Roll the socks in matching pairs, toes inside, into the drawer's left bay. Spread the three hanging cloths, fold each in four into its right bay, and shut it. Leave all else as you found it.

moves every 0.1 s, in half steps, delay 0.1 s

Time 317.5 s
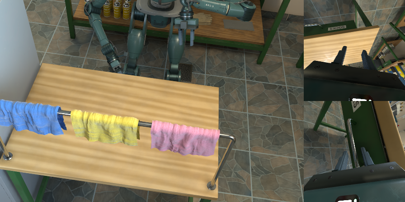C553 R488887564549545426493417444040e433848673 L562812568510585448588468465046e632776596

R490492515 L485492476492518479500e475470489
R490492515 L483492474492520479500e473474489
R490490515 L483490472490520479500
R488490517 L483490472490518479500
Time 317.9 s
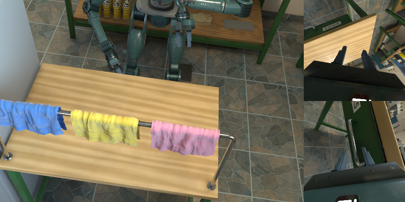C553 R486885568549546426493417444043e431846676 L559810562516579441576452456046e626770594

R488490517 L485492472492518479503
R488488516 L485494474491518477500
R490488515 L485494474490518479500
R490490515 L485494474490518479500
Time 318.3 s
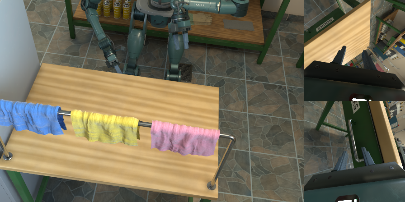C553 R483883571549546426493418444043e428844679 L556809556520572434561438451049e620767592

R489488513498500500500 L487496471490518479500
R489488513496500502500 L487496471484514484500
R489486511494502503503 L489496473481508490500
R489484511492504503500 L489494473477506493500
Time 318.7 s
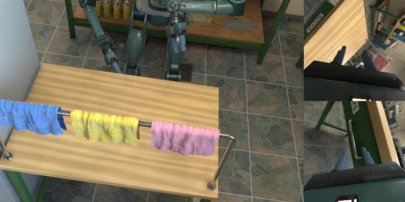C553 R481880574549545425493416445043e425842683 L553808550521562425547426452049e616766590

R489482511492504501500 L489494471477506493500
R489482511492502501500 L489496471477506493500
R489478509492502503500 L489496473477508493500
R489478511492504503500 L489494473477508491500e481496496
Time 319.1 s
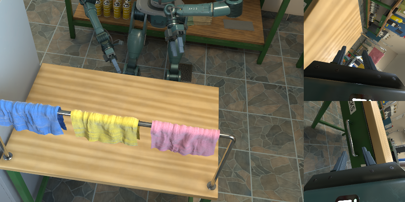C553 R478877576546541422493413450046e425840687 L551806545521548415540416463049e613766589

R489476511492504503500 L489494473477506491500e481494496
R489476511492502501500 L487494471477506493500
R489474511492502501500 L489496471477506493500
R489472511492504503500 L489494471477508493500
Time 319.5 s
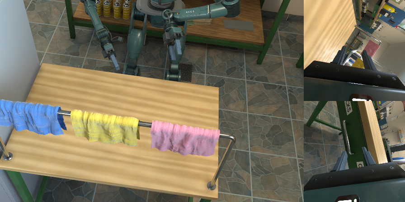C553 R476872579544538419494411455046e425839692 L548805539519531407533409476049e610766588

R489470511492504503500 L489494473477508493500
R487470510494502501500 L489494473477506493500
R487468510494502501500 L489496473477506493500
R487468512492504503500 L489496473477506491500
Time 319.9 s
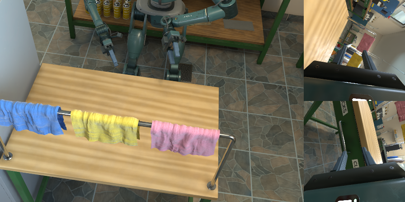C553 R473865581542534416494409460046e425837697 L546804533516514402527404491049e607767587

R489466511492504503500 L489496473477506491500
R487464512492502503500 L489494473477506493500e477504495
R487464510492502501500 L489496473477508493500e481502496
R489462511492504501500 L489496473477508493500
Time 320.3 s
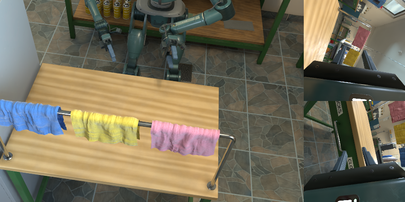C553 R471858584539530413495406465046e425835701 L544803527512496401521402506049e603768586

R487462512492504503500 L489498473477506493500
R487460512492502503500 L489496471477506493500e485524494
R487460510492502503503 L489496473477508491500e495534494
R487458510492504501500 L491496473477508491500e504540496
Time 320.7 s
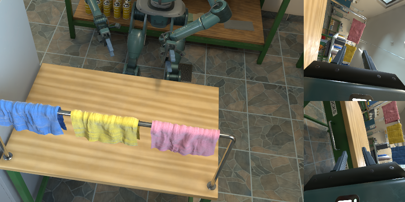C553 R468850586537526411496405470046e425832706 L541802521506479402515404522049e599771585

R487458512492504501500 L491496473477506493500e500542496
R487456512492502503500 L489496473477506493500e496542496
R487456510492502503500 L489498473477506493500e498538498
R487454510492504503500 L489498473477508493500e494542499
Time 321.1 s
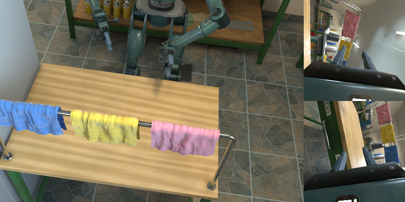C553 R465840588535522409497403476049e424829710 L539801515500462407511408537049e599780584

R487454512492504501500 L489498475477508493500e496540500
R487454512492504501500 L491500475479506490500
R487456510494502501500 L491500477479506492500
R489468505496502500500 L492500483483504496500
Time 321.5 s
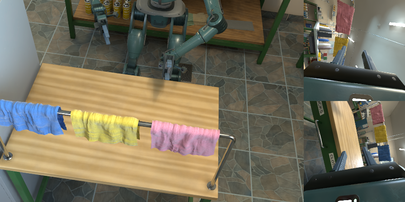C553 R463831591532517407497402481049e425827713 L537801510493448415507415552049e597788584

R492480503496500502500 L497500488490502497500e492518501
R496490500
R498496500498500500500 L502500498
R500500500
